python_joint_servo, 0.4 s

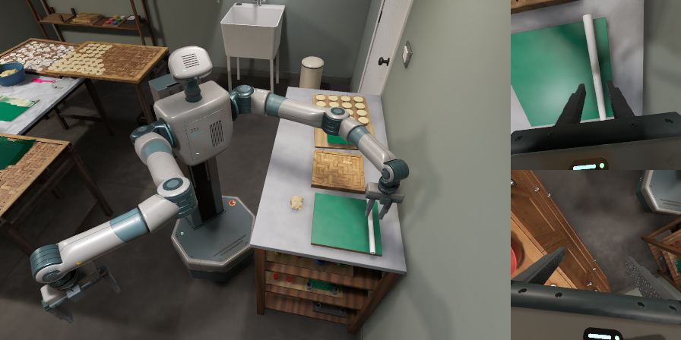R joints 104 4 87 90 77 92 86, 496 -637 1049, 0 0 -100, 0 100 0, 128. L joints 91 32 -87 49 88 -93 -32, 788 363 954, 0 0 -100, 76 65 0, 44. Torso joints 675. Base. Camera 1063 -441 1971, -55 41 -72, 61 79 -1
right.servo_j([1.808, 0.062, 1.523, 1.573, 1.336, 1.602, 1.497])
right.gripper.move(0.128)
left.servo_j([1.588, 0.550, -1.516, 0.862, 1.542, -1.623, -0.553])
left.gripper.move(0.044)
torso.move(0.675)
base.move(0.000, 0.000, 0.000)

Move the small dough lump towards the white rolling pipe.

left.servo_j([1.529, 0.539, -1.512, 0.840, 1.521, -1.570, -0.564])
